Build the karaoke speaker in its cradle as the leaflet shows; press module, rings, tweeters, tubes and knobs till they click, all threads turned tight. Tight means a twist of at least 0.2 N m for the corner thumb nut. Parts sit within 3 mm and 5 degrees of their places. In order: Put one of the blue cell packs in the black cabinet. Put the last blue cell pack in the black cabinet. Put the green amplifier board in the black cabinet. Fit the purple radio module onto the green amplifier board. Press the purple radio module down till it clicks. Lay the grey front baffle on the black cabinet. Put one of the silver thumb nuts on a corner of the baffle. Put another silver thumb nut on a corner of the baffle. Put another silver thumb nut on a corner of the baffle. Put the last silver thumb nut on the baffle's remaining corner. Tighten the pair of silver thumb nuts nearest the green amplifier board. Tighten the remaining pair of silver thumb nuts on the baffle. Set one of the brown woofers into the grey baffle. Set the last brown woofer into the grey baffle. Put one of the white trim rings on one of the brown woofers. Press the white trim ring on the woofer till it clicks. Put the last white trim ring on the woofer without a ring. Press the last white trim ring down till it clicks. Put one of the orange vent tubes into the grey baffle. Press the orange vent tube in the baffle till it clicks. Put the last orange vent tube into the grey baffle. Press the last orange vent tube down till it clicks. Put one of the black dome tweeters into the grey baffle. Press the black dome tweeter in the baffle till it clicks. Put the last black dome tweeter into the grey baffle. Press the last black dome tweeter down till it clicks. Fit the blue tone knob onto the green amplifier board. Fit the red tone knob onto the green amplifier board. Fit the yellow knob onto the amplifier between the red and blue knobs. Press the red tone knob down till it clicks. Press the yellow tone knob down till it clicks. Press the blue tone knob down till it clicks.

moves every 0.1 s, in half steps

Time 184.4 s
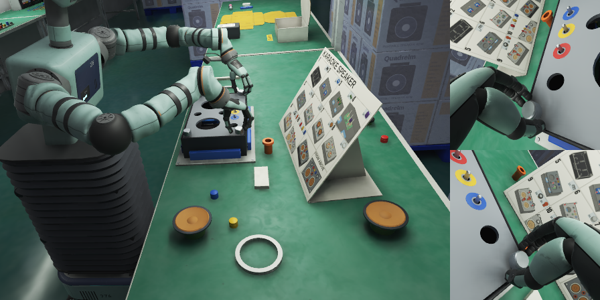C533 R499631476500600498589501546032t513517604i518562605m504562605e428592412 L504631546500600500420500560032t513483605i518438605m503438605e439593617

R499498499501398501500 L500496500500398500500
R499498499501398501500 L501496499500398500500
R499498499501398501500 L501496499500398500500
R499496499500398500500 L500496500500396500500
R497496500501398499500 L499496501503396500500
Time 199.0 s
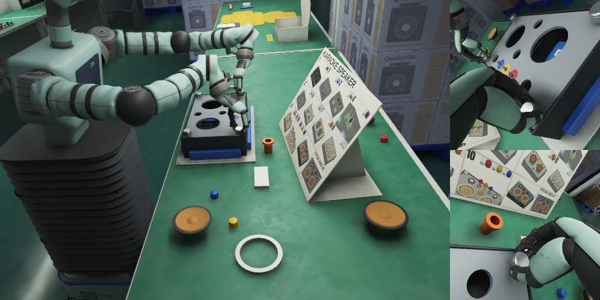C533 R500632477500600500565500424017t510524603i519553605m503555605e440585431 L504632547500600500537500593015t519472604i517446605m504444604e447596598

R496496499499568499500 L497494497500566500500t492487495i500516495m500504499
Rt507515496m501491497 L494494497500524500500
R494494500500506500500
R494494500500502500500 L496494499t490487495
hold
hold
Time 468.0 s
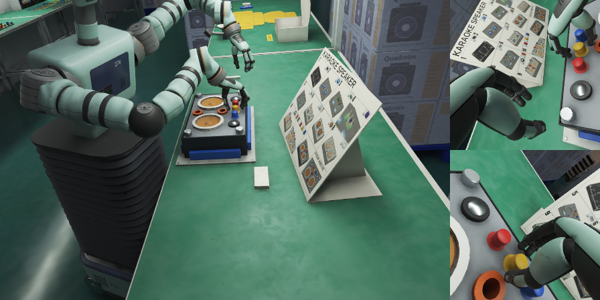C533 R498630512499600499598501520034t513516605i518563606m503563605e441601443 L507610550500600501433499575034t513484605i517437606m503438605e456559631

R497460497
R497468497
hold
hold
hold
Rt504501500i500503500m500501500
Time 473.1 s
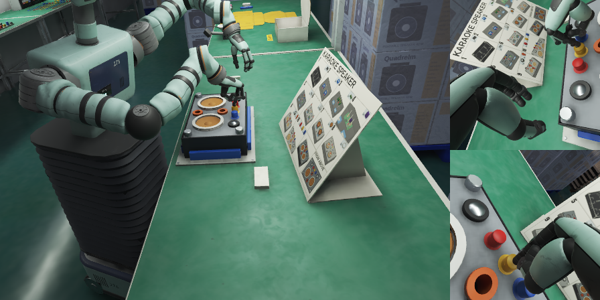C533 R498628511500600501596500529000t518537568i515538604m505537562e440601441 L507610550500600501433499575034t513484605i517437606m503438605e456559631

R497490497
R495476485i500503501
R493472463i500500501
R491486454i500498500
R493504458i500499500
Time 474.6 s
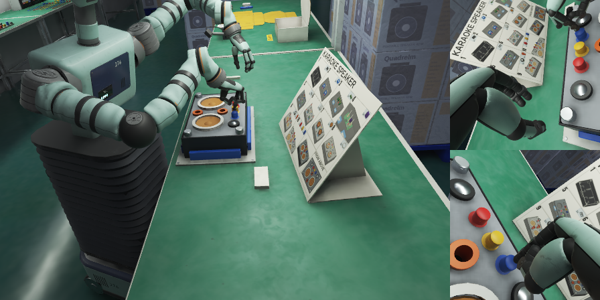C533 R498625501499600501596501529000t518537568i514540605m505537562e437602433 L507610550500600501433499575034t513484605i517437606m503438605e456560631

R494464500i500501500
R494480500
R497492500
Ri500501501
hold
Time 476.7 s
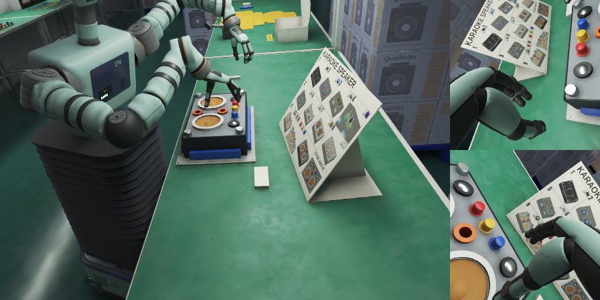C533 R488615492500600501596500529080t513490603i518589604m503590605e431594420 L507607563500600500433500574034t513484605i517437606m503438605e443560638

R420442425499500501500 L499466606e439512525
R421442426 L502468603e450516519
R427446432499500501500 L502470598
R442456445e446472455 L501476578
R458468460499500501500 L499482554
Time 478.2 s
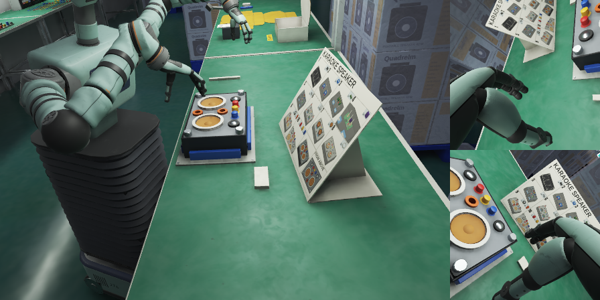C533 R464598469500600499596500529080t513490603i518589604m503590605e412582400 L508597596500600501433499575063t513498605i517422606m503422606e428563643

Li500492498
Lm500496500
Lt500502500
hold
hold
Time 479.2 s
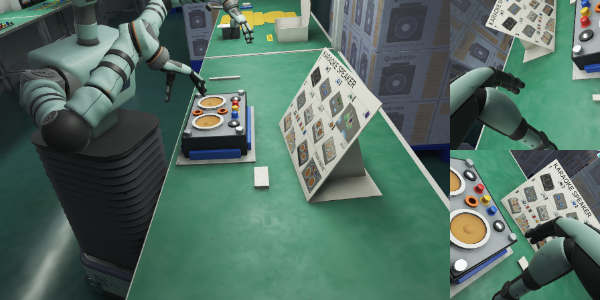C533 R464598469500600499596500529080t513490603i518589604m503590605e412582400 L508597596500600501433499575081t513510603i517411604m503411605e428563643

hold
hold
hold
hold
hold
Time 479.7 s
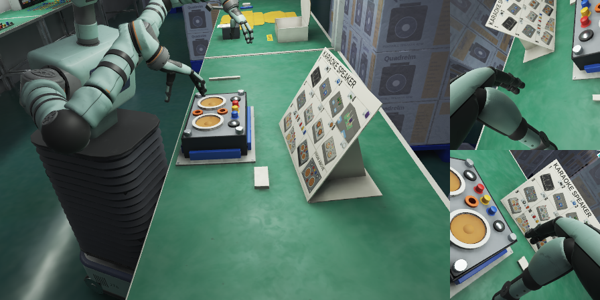C533 R464598469500600499596500529080t513490603i518589604m503590605e412582400 L508597596500600501433499575081t513510603i517411604m503411605e428563643

done
